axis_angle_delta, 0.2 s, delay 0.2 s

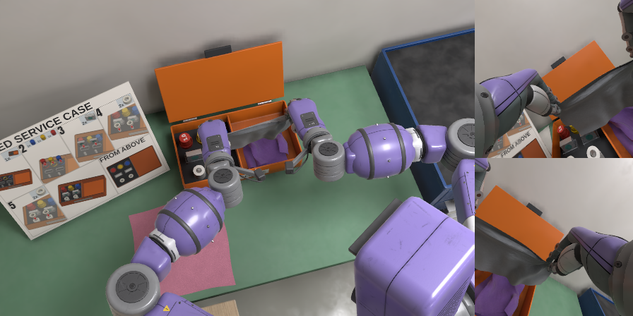R 591 -74 210, 49 -6 -87, 86 -10 49, 0, tips 14 37 125, 24 50 126, 6 51 126, -10 43 56. L 617 119 210, 49 -7 -87, -86 12 -50, 0, tips 14 -36 126, 20 -48 125, 4 -50 126, -12 -47 122. Base. Camera 69 255 1300, 39 -13 -91, -38 -93 -3

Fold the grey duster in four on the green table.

right position: -1.2 0.2 -3.0; rotation: 0.25 -0.97 0.08 0.2; thumb: 0.2 2.0 -0.7; index: -0.2 -0.7 -0.3; middle: 0.0 -0.8 -0.4; ring: 0.0 0.0 0.0
left position: -1.6 0.3 -2.6; rotation: -0.39 -0.91 0.16 0.2; thumb: 0.2 -2.4 -0.8; index: 0.0 0.7 -0.3; middle: 0.0 0.6 -0.3
base: 0.0 0.0 0.0
